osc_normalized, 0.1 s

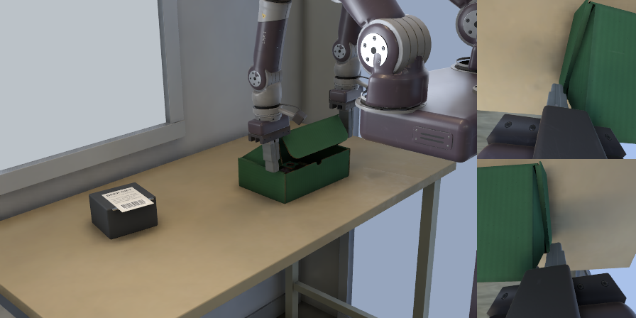R 394 -145 895, -3 2 -100, 9 -100 -2, 0. L 406 140 878, -6 -3 -100, -5 -100 4, 0. Base. Camera -543 1196 1426, 67 -66 -35, -71 -70 -3

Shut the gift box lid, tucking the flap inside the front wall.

[0.010, -0.015, 0.139, -0.022, -0.038, 0.301, 1.00, 0.000, 0.000, 0.000, 0.000, 0.000, 0.000, 1.00, 0.000, 0.000, 0.000]
